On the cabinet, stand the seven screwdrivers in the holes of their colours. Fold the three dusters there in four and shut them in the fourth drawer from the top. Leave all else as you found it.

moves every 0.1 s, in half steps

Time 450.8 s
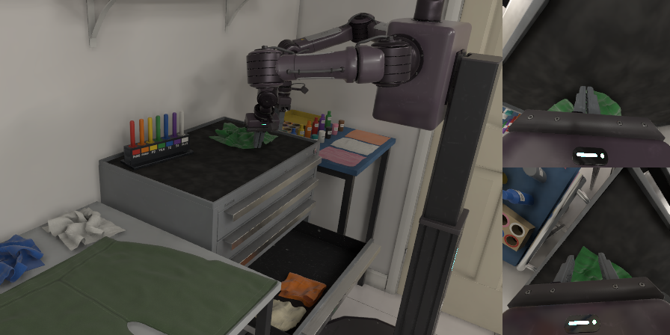C522 R536629680496600499525500403045e609531690 L516633637491594534403500474002e515546542

R487528501502480499500
R492532498502486499500
R497528499
R499520498
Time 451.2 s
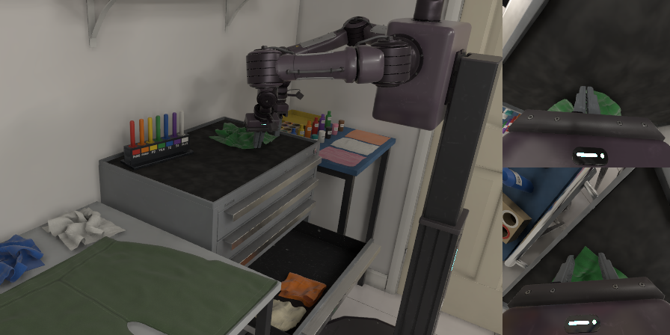C522 R534636681497600499534500406045e604534687 L516633637491594534403500474002e515546542

R502510499
hold
R502498499
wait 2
R503504496498500501500
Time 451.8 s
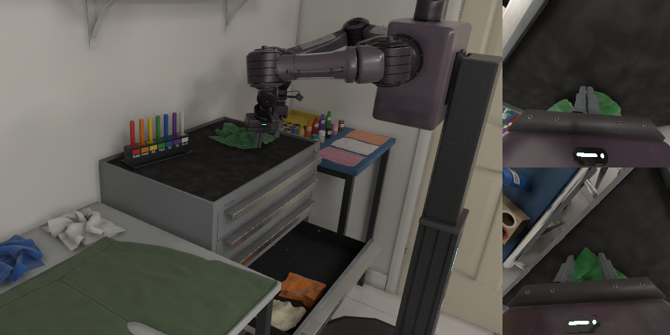C522 R534637681497600500533501406045e604535687 L516633637491594534403500474002e515546542

R503508496
R504508498
R504506498
hold
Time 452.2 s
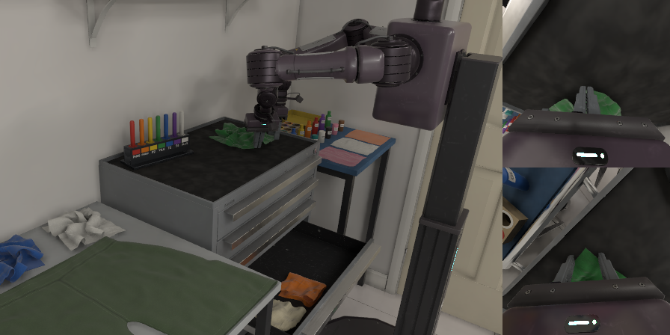C522 R534638680496600499533500406045e604537687 L516633637491594534403500474002e515546542

R504502498
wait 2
R504502498499500498493
hold
R504502500500500500500
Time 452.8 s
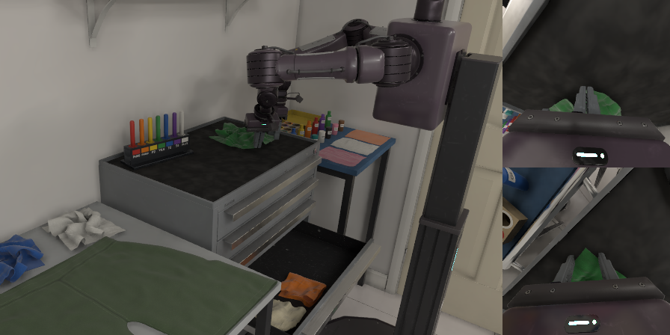C522 R534638680497600498533499406045e604537687 L516633637491594534403500474002e515546542

R504502500500500500504
hold
hold
R505502497500500500492
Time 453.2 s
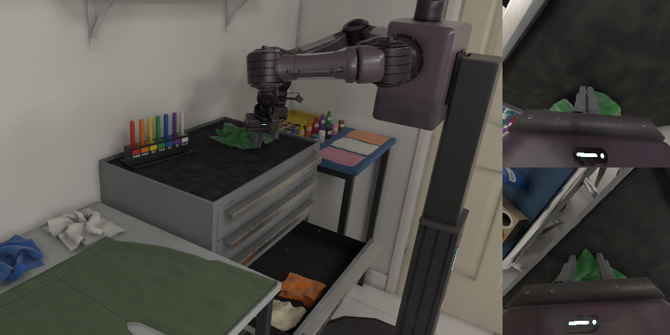C522 R534638680497600498534500406039e604537687 L516633637491594534403500474002e515546542

hold
hold
hold
hold
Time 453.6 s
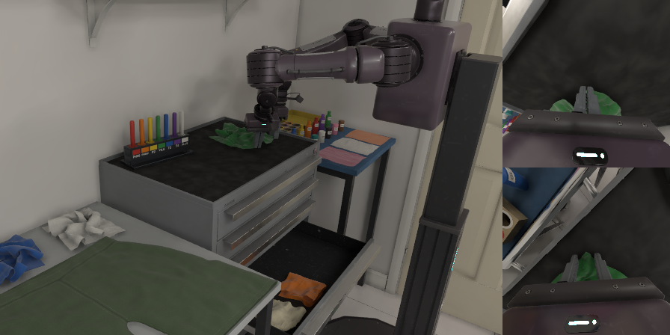C522 R534638680496600498534500406031e604537687 L516633637491594534403500474002e515546542

R504502500
R504502500500500500493
R506502499
R506502499499500498497
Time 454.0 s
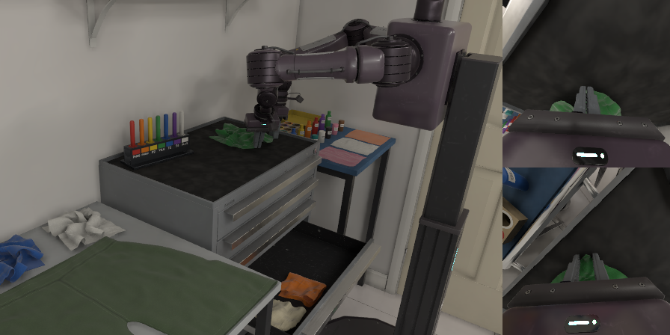C522 R534638680496600498534500406021e604537687 L516633637491594534403500474002e515546542

hold
hold
R504502500500500500495
hold
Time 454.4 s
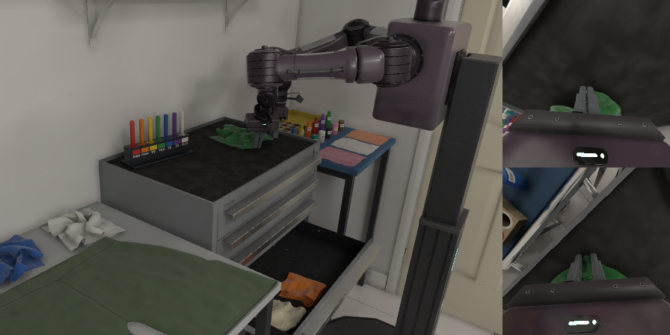C522 R534638681497600498534499406016e604537687 L516633636491594534403500474002e515546542

R506502499502500499497
hold
hold
R504504500500500500496
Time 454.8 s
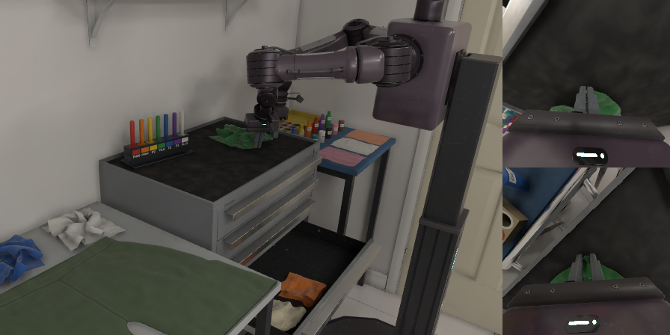C522 R534638680497600499534500406009e604537687 L516633637491594534403500474002e515546542

hold
R507504501500500500497
hold
R504504500499502498506
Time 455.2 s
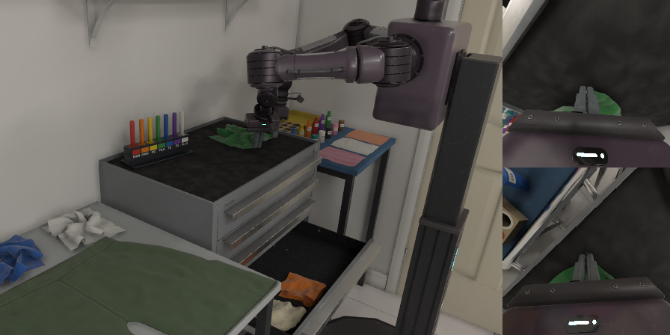C522 R535638681496600498534500406003e605537688 L516633637491594534403500474002e515546542

hold
hold
hold
R504504500502500499495
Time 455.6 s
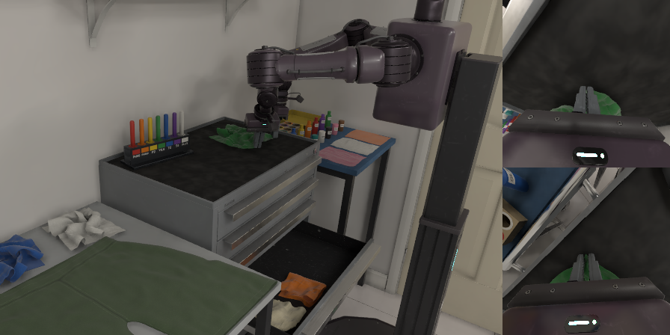C522 R535638681497600498533499406008e604537687 L516633637491594534403500474002e515546542

R507504501
hold
R507504501500500500500
hold
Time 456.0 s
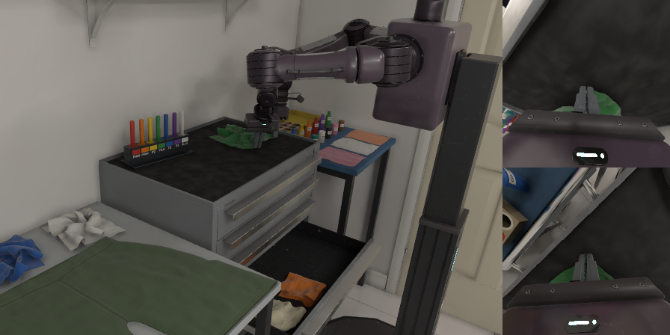C522 R535638681496600498533500406003e605537688 L516633636491594534403500474002e515546542

R504504500
hold
hold
R504504500500500500490
hold
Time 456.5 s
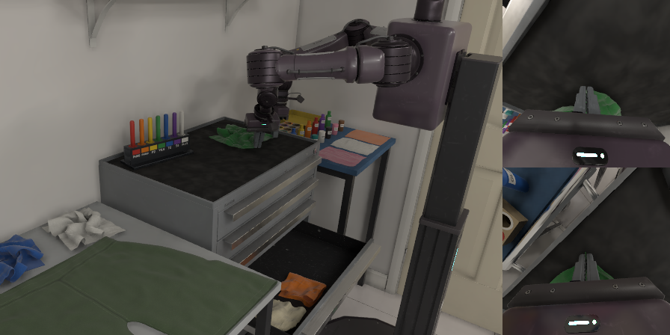C522 R535638681496600498533500406002e605537688 L516633637491594534403500474002e515546542

hold
R505490497 L502486499498502501500
R506476494e496482497 L501474497
R506460490501504502500 L501462493496508505500
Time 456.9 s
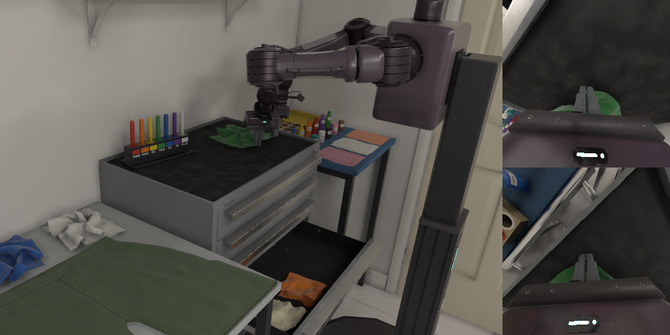C522 R535636680496600498533499406002e605535688 L516630637491594533403500475002e515545542

R509446484501508506500 L502456487493512508500
R513438479502512512500 L501448486490516510500
R517432477502516517500 L499442487488518511500
R519432476502518517500 L500440488486518512500
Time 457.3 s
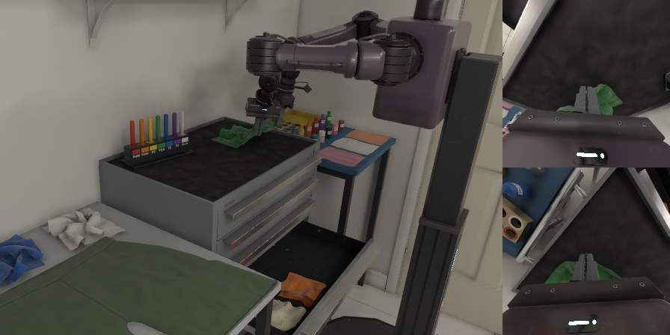C522 R537623676488599501524504403002e614529693 L516619634488595528401491487002e515537543

R517432477502520517500 L499442487486518512500
R516432475501520518500e539476513 L498442485489518513500e504448511
R516432475502516517500e535474510 L498440483492518514500e509432509
R512430475507510517500e525474504 L499434482497516515500e511426496
